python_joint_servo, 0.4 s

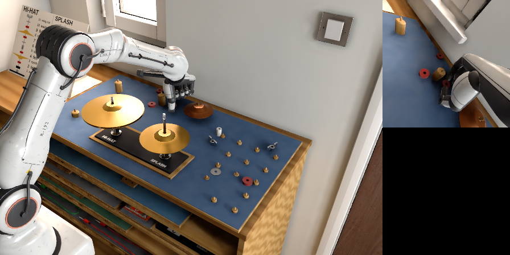R joints 2 33 86 28 36 -66, 779 70 9, 3 1 -100, 88 47 3, 10, tips 24 43 154, 25 88 156, 9 61 100, -14 57 90, -30 56 80. Torso joints 365. Base. Camera -180 -644 752, 68 45 -58, 56 -83 2
arm.servo_j([0.027, 0.575, 1.503, 0.484, 0.631, -1.155])
arm.gripper.move(0.010)
arm.move_thumb(0.024, 0.043, 0.154)
arm.move_index(0.025, 0.088, 0.156)
arm.move_middle(0.009, 0.061, 0.100)
arm.move_ring(-0.014, 0.057, 0.090)
arm.move_little(-0.030, 0.056, 0.080)
torso.move(0.365)
base.move(0.000, 0.000, 0.000)

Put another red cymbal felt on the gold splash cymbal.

arm.servo_j([0.033, 0.545, 1.521, 0.472, 0.646, -1.155])
arm.gripper.move(0.000)
arm.move_thumb(0.024, 0.047, 0.153)
arm.move_index(0.025, 0.085, 0.155)
arm.move_middle(0.009, 0.061, 0.093)
arm.move_ring(-0.014, 0.058, 0.083)
arm.move_little(-0.030, 0.058, 0.075)
